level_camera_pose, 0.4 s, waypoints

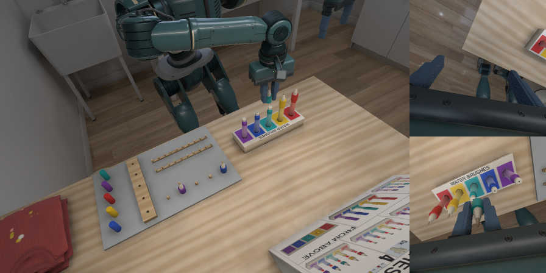R 128 469 540, 0 100 0, -96 0 -27, 20. L 373 396 767, 0 100 0, -78 0 -62, 110. Base. Camera 640, -11 75 65, 99 14 0
R532617385500600500404500473020 L593599442500600500422500438110 B500500500

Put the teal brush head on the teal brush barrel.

R534623387501600500407501464010
